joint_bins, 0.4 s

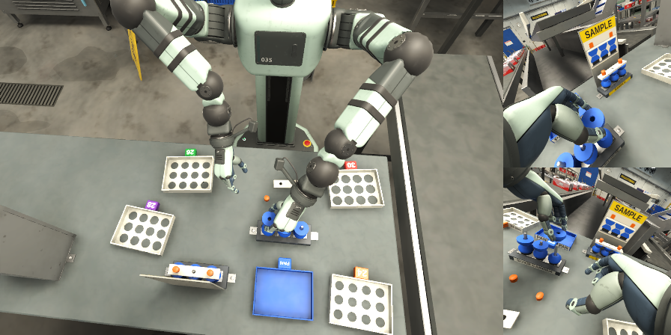R joints 139 23 40 123 34 18 23, 510 -81 1010, 11 42 -90, 97 -25 0, 36, tips 13 6 104, 13 72 105, 6 37 62, -9 33 55. L joints 124 15 39 84 10 -10 -6, 619 9 1020, -8 -47 -88, -98 18 -1, 24, tips 13 -12 104, 13 -59 105, 6 -38 53, -8 -36 47. Torso joints 730. Base. Camera 829 18 1771, -43 -8 -90, -10 99 -4

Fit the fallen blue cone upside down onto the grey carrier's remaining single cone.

128 128 128 128 128 128 126 115 128 128 128 128 128 128 128 128 128 128 128 128 128 122 126 124 133 125 129 27 128 128 128 128 128 128 128 128 128 128 128 128 128 128 128 128
